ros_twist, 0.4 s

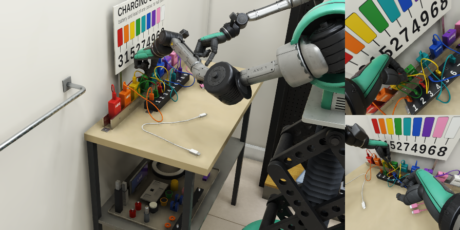R 490 -235 136, -2 62 -79, 100 8 5, 11, tips 15 29 125, 15 65 125, 7 44 74, -10 41 66, -21 39 60. L 649 -79 117, 12 -15 -98, -95 26 -15, 0, tips 15 -40 125, 17 -54 126, 6 -44 72, -10 -40 64, -21 -39 58. Base. Camera 23 1179 744, 33 -80 -50, -92 -40 4

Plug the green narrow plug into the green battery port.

right_twist: {linear: {x: 0.000, y: 0.000, z: 0.000}, angular: {x: 0.00, y: 0.00, z: 0.00}}
right_gripper: {position: 0.011}
right_thumb: {thumb_x: 0.000, thumb_y: 0.000, thumb_z: 0.000}
right_index: {index_x: 0.000, index_y: 0.000, index_z: 0.000}
right_middle: {middle_x: 0.000, middle_y: 0.000, middle_z: 0.000}
right_ring: {ring_x: 0.000, ring_y: 0.000, ring_z: 0.000}
right_little: {little_x: 0.000, little_y: 0.000, little_z: 0.000}
left_twist: {linear: {x: 0.001, y: 0.000, z: 0.025}, angular: {x: 0.00, y: 0.00, z: 0.00}}
left_gripper: {position: 0.000}
left_thumb: {thumb_x: 0.000, thumb_y: 0.000, thumb_z: 0.000}
left_index: {index_x: 0.000, index_y: 0.000, index_z: 0.000}
left_middle: {middle_x: 0.000, middle_y: 0.000, middle_z: -0.010}
left_ring: {ring_x: 0.000, ring_y: 0.000, ring_z: -0.008}
left_little: {little_x: -0.001, little_y: -0.001, little_z: -0.006}
cmd_vel: {linear: {x: 0.000, y: 0.000}, angular: {z: 0.000}}
